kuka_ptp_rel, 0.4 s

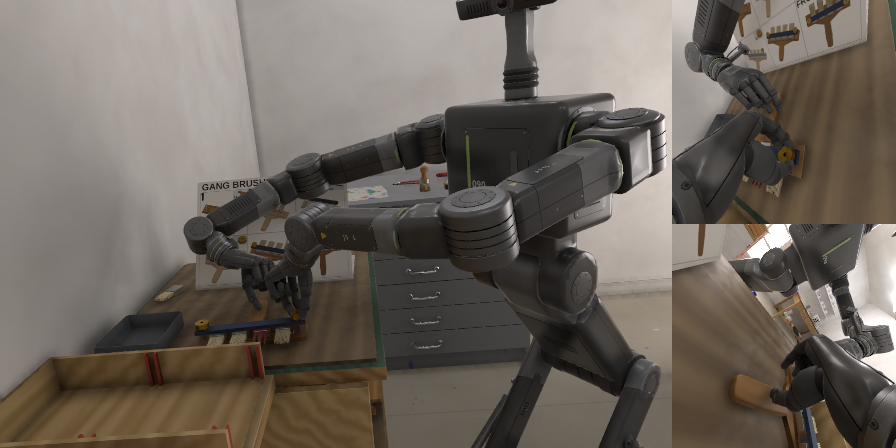R joints 76 44 -95 44 144 -104 -146, 461 -310 46, 1 47 -88, -72 61 32, 20, tips 15 22 125, 15 71 125, 6 43 74, -10 40 66, -21 39 60. L joints 79 0 -90 71 87 -51 -15, 444 -184 61, 0 0 -100, -11 99 0, 16, tips 12 -30 124, 24 -60 125, 7 -64 126, -10 -43 56, -22 -41 51. Torso joints 330. Base. Camera 821 661 473, -48 -84 -25, -85 52 -10

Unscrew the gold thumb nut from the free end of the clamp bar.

R: PTP_REL {A1 0.02, A2 0.04, A3 0.00, A4 0.14, A5 0.00, A6 0.07, A7 0.08}
R: GRIP(32.1)
L: PTP_REL {A1 -4.15, A2 0.26, A3 3.38, A4 8.88, A5 -28.45, A6 -8.16, A7 39.69}
L: GRIP(1.9)
L: SET_thumb({thumb_x 0.8, thumb_y 0.7, thumb_z 1.4})
L: SET_middle({middle_x -0.3, middle_y 2.2, middle_z -0.8})
